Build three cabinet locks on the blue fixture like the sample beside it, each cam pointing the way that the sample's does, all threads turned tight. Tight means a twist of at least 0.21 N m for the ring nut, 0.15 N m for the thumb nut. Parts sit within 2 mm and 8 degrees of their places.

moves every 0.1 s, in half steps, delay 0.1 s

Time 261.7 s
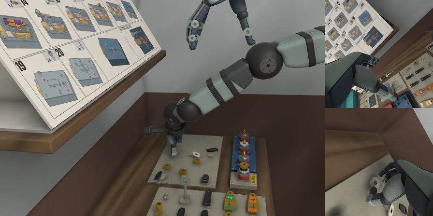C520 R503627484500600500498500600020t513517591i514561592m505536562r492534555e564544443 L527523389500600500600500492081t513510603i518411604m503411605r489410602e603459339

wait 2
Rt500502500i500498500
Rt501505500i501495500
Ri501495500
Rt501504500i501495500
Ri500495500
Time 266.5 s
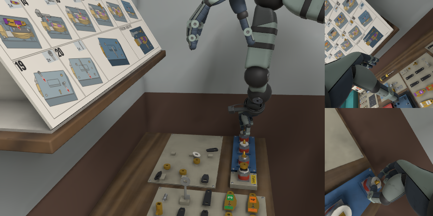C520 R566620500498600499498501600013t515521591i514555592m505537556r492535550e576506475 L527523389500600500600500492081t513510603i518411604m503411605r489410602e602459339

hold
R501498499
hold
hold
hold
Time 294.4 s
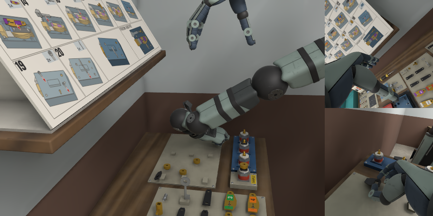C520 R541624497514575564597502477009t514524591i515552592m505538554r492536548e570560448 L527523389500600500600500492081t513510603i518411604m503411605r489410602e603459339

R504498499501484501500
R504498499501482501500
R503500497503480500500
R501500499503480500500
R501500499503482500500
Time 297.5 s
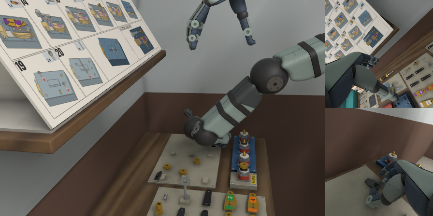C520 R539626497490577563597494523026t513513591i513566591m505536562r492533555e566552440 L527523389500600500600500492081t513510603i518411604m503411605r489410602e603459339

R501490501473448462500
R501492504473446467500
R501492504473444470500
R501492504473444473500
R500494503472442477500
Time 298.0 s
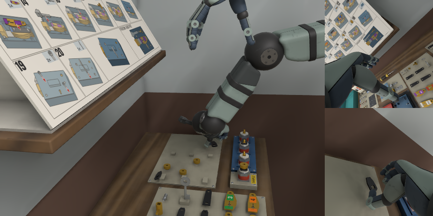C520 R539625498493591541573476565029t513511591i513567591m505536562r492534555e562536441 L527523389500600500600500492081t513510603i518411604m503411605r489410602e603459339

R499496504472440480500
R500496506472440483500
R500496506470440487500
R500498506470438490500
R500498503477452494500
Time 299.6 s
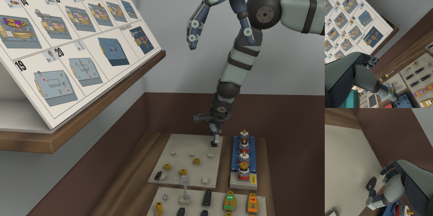C520 R538624499500600500494500600029t513511591i513567591m505536562r492534555e564515451 L527523389500600500600500492081t513510603i518411604m503411605r489410602e603459339

R504508499
R504508499
R504508501
R504510501500498500500
R504510499
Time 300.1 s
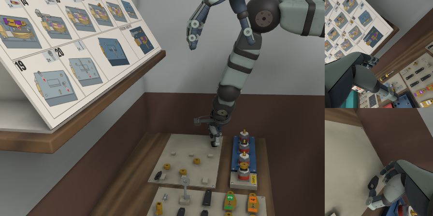C520 R539627500500600500494500600029t513511591i513567591m505536562r492534555e564517452 L527523389500600500600500492081t513510603i518411604m503411605r489410602e603459339

R504508499
R503508500
R501508499
R501510499
R501498499
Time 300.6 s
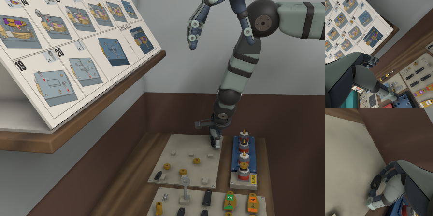C520 R539629500500600500493500600029t512511591i513567591m505536562r492534555e564520452 L527523389500600500600500492081t513510603i518411604m503411605r489410602e603459339

Rt501500500i500500501
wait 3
Ri500501500
Ri500500501
Rt500504500i500496500
Rt501505500i501495500
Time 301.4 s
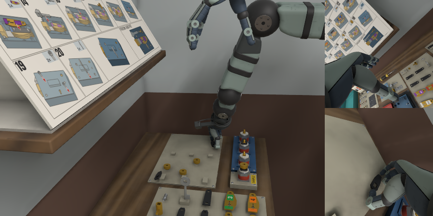C520 R539629500500600500493500600028t513511591i513567591m505536562r492534555e564520452 L527523389500600500600500492081t513510603i518411604m503411605r489410602e603459339

Ri501495500
Rt501503500i501495500
Rt500499500i500499500
Rt500500499i500498499m500500499r500500499
Rt499502500i500497499m500500497r500500497
R501500499
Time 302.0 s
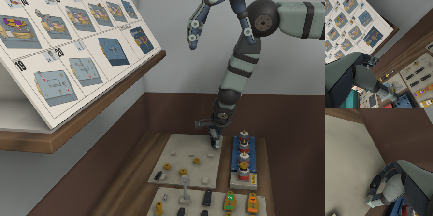C520 R539629500500600500493500600023t514514590i514562591m505536562r492534555e564520452 L527523389500600500600500492081t513510603i518411604m503411605r489410602e603459339

Rt500504500i500496500m500500497
Rm500500497r500500498
Ri501496499r500500498
Rm500500497r500500498
hold
Rm500500498r500501498
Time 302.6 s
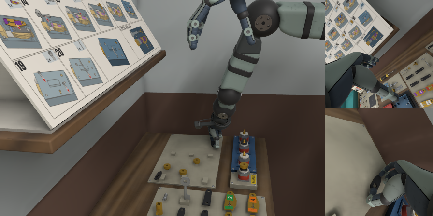C520 R539629500500600500493500600022t513515591i514562591m505536556r492534551e564520452 L527523389500600500600500492081t513510603i518411604m503411605r489410602e602459339

hold
hold
R501490499
R504476499500502500500i500496499m500501499r500501499
R514454500501508501500t500504499i500495499
R530438502501516501500
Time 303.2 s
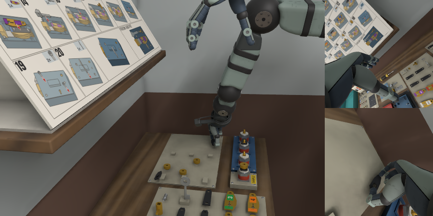C520 R539627500500600500493500600022t513515591i514562591m505537555r492535549e564517452 L527523389500600500600500492081t513510603i518411604m503411605r489410602e602459339

R558438502500520500500
R582448503500522500500
R593468506500522500500
R592486508500522500500
R571504503500520500500
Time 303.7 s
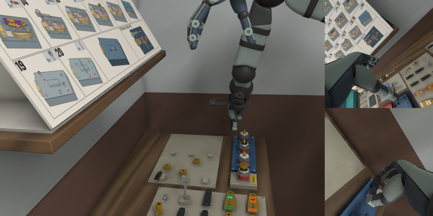C520 R559614502499600500514500599022t513515591i514562592m505537554r492536548e569502455 L527522389500600500600500492081t513510603i518411604m503411605r489410602e603459339

R544514502500516500500
R521510499500508497500
R507502499
R501498499500500500500
hold
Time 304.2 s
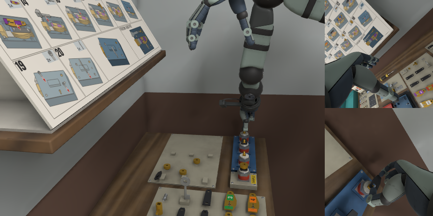C520 R567616503500600500523500597022t513515591i514562592m505537554r492536548e569503458 L527523389500600500600500492081t513510603i518411604m503411605r489410602e602459339

R503498497500500503500
R503500497506500514500
R503500497508500526500
R503502497506500520500
R503506497
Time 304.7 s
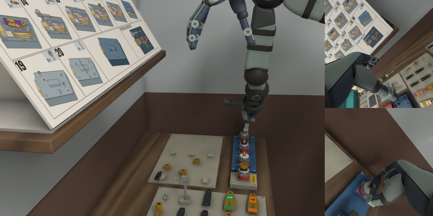C520 R567616503488599503523500597022t513515591i514562592m505537554r492536548e569503459 L527523389500600500600500492081t513510603i518411604m503411605r489410602e602459339

R501508499
R501508499
R501508499
R501508499
R503506497
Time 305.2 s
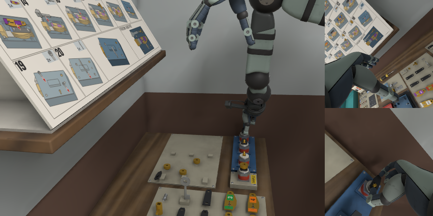C520 R567619503487599504523500597022t513515591i514562592m505537554r492536548e569506459 L527523389500600500600500492081t513510603i518411604m503411605r489410602e602459339

R503506497
R503504497
R501498499
hold
hold
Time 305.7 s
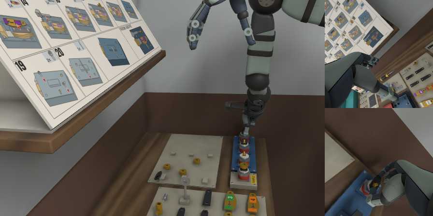C520 R567619502487599504523500597022t514515591i514562592m505537554r492536548e568507459 L527523389500600500600500492081t513510603i518411604m503411605r489410602e602459339

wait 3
Rt500503499i501496499
Rt500501500i500499500
Rt500499500i500501500
hold
Rt500498500i500502500
Rt500498500i500503500m500500501r500500501
Rt498496500i499505500m500499503r500499503
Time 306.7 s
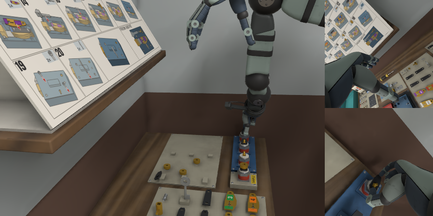C520 R567619503487599504523500597023t514515591i514562592m505537554r492536548e568507459 L527523389500600500600500492081t513510603i518411604m503411605r489410602e602459339

Rm500500505r500499504
Rt499498500m500499506r500499504
Rm500500505r500499504
R503496497r500499503
R501488499499500496500m500500502
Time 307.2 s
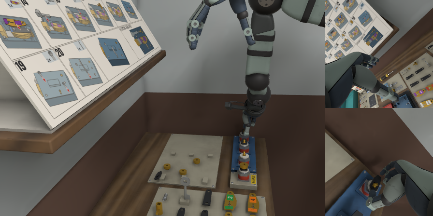C520 R567619503487599504523500597029t512511591i513567592m505536560r492534553e568507459 L527523389500600500600500492081t513510603i518411604m503411605r489410602e602459339

R501480499497500491500r500500501
R499476499496500484500r500500501
R499480499494500480500
R499488499496500487500
hold
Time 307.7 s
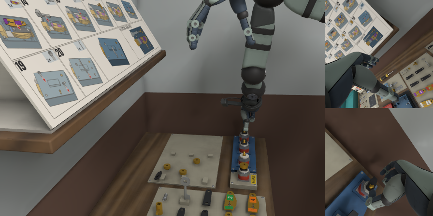C520 R567615503498600500523500597029t512511591i513568592m505536562r492534555e570502459 L527523389500600500600500492081t513510603i518411604m503411605r489410602e602459339

hold
hold
R503498497 B502505500
B508516500
B516530500
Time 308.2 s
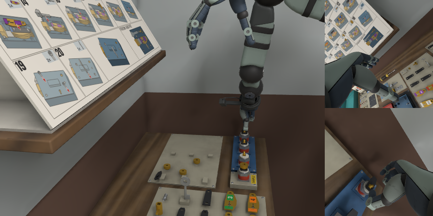C520 R566615502499600499523501597029t512511591i513568592m505536562r492534555e570502458 L527522389500600500600500492081t513510603i518411604m503411605r489410602e602459338

R496496490501500499500 B521539500
B521540500
B518534501
B511521501
hold
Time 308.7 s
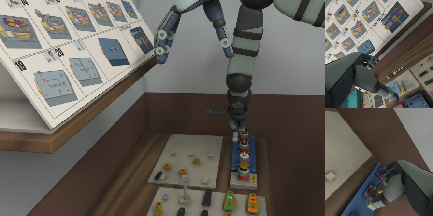C520 R553614481500600501523499597029t512511591i513568592m505536562r492534555e558502440 L513523367501600501600499492081t513510603i518411604m503411605r489410602e591459320

hold
hold
hold
hold
hold
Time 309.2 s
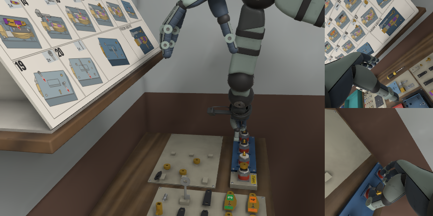C520 R555615484500600499523501597029t512511591i513568592m505536562r492534555e557502439 L515522371500600500600500492081t513510603i518411604m503411605r489410602e590459319

hold
hold
hold
hold
R483496489
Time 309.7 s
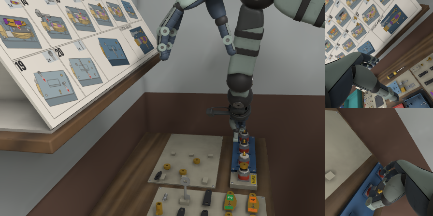C520 R554615483500600500523500597029t512511591i513568592m505536562r492534555e557502439 L514522369500600500600500492081t513510603i518411604m503411605r489410602e590459319

R461494477
R435494466
R418496460
R410500454
R408502453
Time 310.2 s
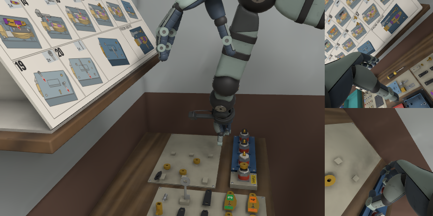C520 R538614475500600500523500597029t512511591i513568592m505536562r492534555e555503433 L514523369500600500600500492081t513510603i518411604m503411605r489410602e590459319

R408504453
R408506456
R408508456
R408510456
R408516458
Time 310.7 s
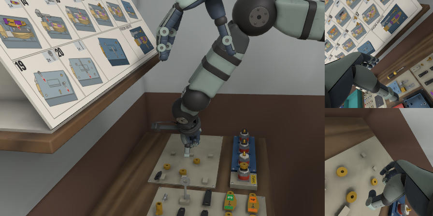C520 R512616462500600500523500597029t512511591i513568592m505536562r492534555e551514422 L514523369500600500600500492081t513510603i518411604m503411605r489410602e590459319

R411520461500502503500
R424522466
R441522471
R468514481e510574499
R490502493e504526501
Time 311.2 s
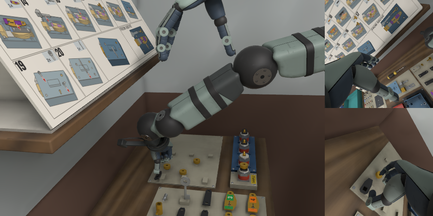C520 R492623452500600500523500597029t512511591i513568592m505536562r492534555e550541415 L514523369500600500600500492081t513510603i518411604m503411605r489410602e590459319

Re500504503
hold
hold
R503512494500498500500
R503524492
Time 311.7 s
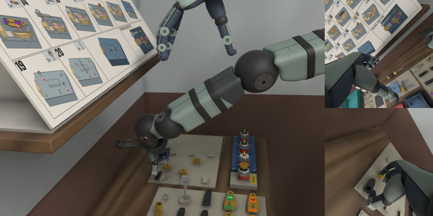C520 R491623452499600500523501597029t512511591i513568592m505536562r492534555e551543415 L514523369500600500600500492081t513510603i518411604m503411605r489410602e590459319

R503524494500498500500
R504514499
R506506500
hold
hold
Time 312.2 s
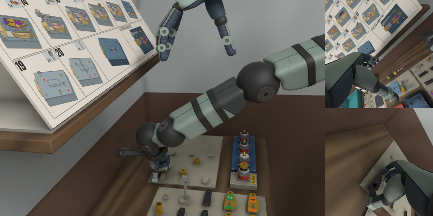C520 R491628451500600499521500598029t512511591i513568592m505536562r492534555e552550415 L514523369500600500600500492081t513510603i518411604m503411605r489410602e590459319

Rt501503500i500498500
Rt501506500i501495500
hold
Ri501495500
Ri500495500
Rt500498499i500498499
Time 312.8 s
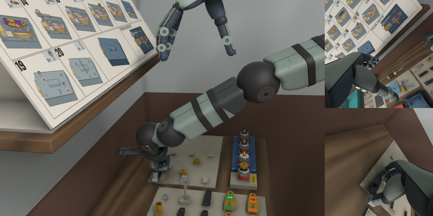C520 R491628451500600500521500598022t513516591i514563592m505536562r492534555e552550415 L514523369500600500600500492081t513510603i518411604m503411605r489410602e590459319

R504496499t500499499m500500498r500500498
R504486499t500500499m500500497
R507474501500500503500t500502500i500498500r500500497
R524462504501502507500m500500498
R544454505503500511500m500500498
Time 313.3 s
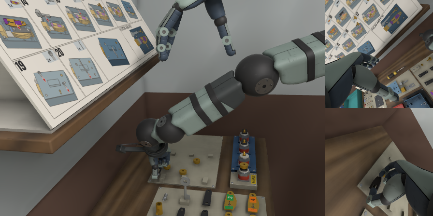C520 R492625451498600499522501598022t513515591i514561591m505536559r492534553e551546415 L514523369500600500600500492081t513510603i518411604m503411605r489410602e590459319

R559456503504498513500t500502499i501496499r500501499e494382517 Le493502504
R575466505504500513500t500503499r500501499
R585474509506500514500i501495499m500500499r500501499
R595478513504500516500r500501498
R605482515504500516500t500504499m500501498
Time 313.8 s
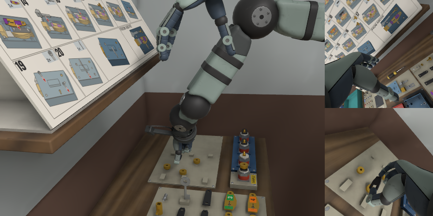C520 R509615454484599503522500598022t514515591i514562592m505536558r492535551e551515419 L514523369500600500600500492081t513510603i518411604m503411605r489410602e590459319

R609486516504500516500i501494498
R609490516506500517500m500501498r500500499
R606494516506502517500r500500499
R606498516503502517500i500495498
R606502516503500517500t500502499i500496499
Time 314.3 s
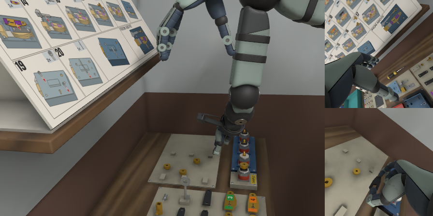C520 R537612460468595507523500597022t514515591i514561592m505538555r492535549e554503426 L514523369500600500600500492081t513510603i518411604m503411605r489410602e590459319

R600506516506500517500m500499501r500500501
R573512512506502514500
R545516506504502513500m500499502
R524510502
R508502500500500503500
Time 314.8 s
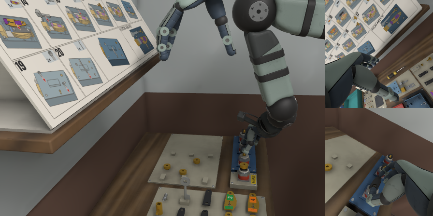C520 R557615464456589511524500597022t514515591i514561592m505537557r492535550e551513425 L514523369500600500600500492081t513510603i518411604m503411605r489410602e590459319

hold
hold
R496492513501500504500
R487488530503500509500
R474492556504500513500
